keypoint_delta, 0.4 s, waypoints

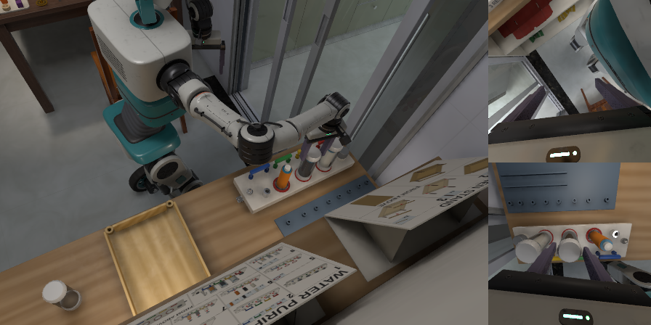R 331 980 654, 0 100 0, -95 0 -32, 68. L -74 937 985, 1 100 0, -99 1 -10, 128. Base. Camera 1164, 8 85 52, 100 -9 0

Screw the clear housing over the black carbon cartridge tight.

R500500500486501495513501504
